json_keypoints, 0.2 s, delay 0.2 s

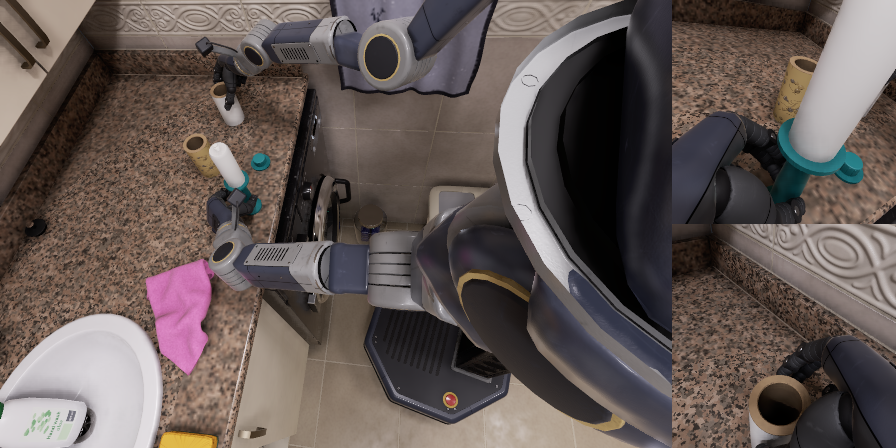R 709 -235 961, 36 34 -87, 69 -73 0, 62, tips 15 10 124, 24 87 125, 6 87 125, -10 40 65, -21 39 59. L 544 -4 926, -1 -79 -62, -100 1 0, 19, tips 15 -30 124, 23 -63 125, 7 -64 125, -10 -43 56, -22 -42 51. Base. Camera 157 291 1595, 23 -39 -89, -93 -35 -9
{"right": {"points": [665.7, -275.7, 1065.5, 681.0, -205.4, 961.2, 737.0, -264.9, 961.2], "thumb": [15.4, 10.0, 124.4], "index": [23.8, 86.5, 125.4], "middle": [6.5, 86.9, 125.1], "ring": [-10.0, 40.2, 65.3], "little": [-21.2, 38.8, 59.2]}, "left": {"points": [544.5, 90.6, 999.9, 524.3, -3.8, 926.0, 563.4, -4.1, 926.1], "thumb": [15.4, -29.6, 123.7], "index": [23.4, -62.8, 124.9], "middle": [6.7, -64.4, 124.9], "ring": [-9.6, -42.6, 55.9], "little": [-21.9, -41.8, 50.8]}, "base": [0.0, 0.0, 0.000]}

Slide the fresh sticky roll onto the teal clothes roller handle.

{"right": {"points": [666.1, -276.2, 1065.4, 686.3, -211.0, 961.0, 732.7, -260.4, 961.1], "thumb": [15.3, 18.9, 124.4], "index": [23.8, 75.0, 125.4], "middle": [6.5, 75.4, 125.3], "ring": [-9.6, 40.4, 66.2], "little": [-21.0, 39.3, 60.1]}, "left": {"points": [543.3, 90.4, 996.4, 530.2, -4.0, 922.5, 554.2, -4.3, 922.5], "thumb": [15.8, -57.7, 112.7], "index": [21.5, -47.8, 119.1], "middle": [5.8, -49.7, 119.2], "ring": [-9.7, -42.9, 55.9], "little": [-21.5, -41.9, 50.7]}}
